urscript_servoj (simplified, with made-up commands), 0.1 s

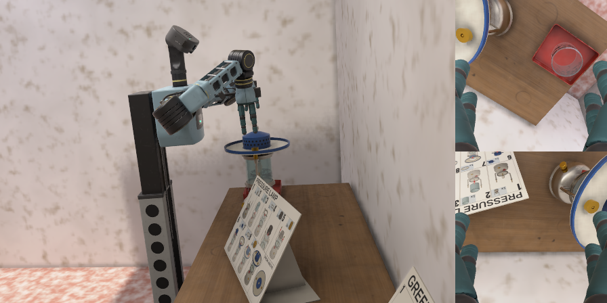R joints 82 88 -49 127 -62 107 134, 324 -302 1200, 2 18 -98, -5 98 18, 112, tips 18 -66 131, 19 66 131, -19 66 131, -19 -66 131. L joints 75 61 -40 130 -66 113 -172, 324 198 1202, -2 -18 -98, -41 90 -16, 112, tips 19 66 131, 19 -66 131, -19 -66 131, -19 66 131. Torso joints 775. Base. Camera 342 -1699 1414, -7 97 -21, 99 5 -9
right: servoj([1.4294, 1.5309, -0.8633, 2.2177, -1.0891, 1.8735, 2.3329])
right: rq_move(0)
right: set_thumb([0.018, -0.066, 0.131])
right: set_index([0.019, 0.066, 0.131])
right: set_middle([-0.019, 0.066, 0.131])
right: set_ring([-0.019, -0.066, 0.131])
left: servoj([1.3148, 1.0699, -0.6993, 2.2614, -1.1436, 1.9661, -3.0103])
left: rq_move(0)
left: set_thumb([0.019, 0.066, 0.131])
left: set_index([0.019, -0.066, 0.131])
left: set_middle([-0.019, -0.066, 0.131])
left: set_ring([-0.019, 0.066, 0.131])
set_torso([0.775])
set_base([0.000, 0.000, 0.0000])

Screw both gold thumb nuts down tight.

halt
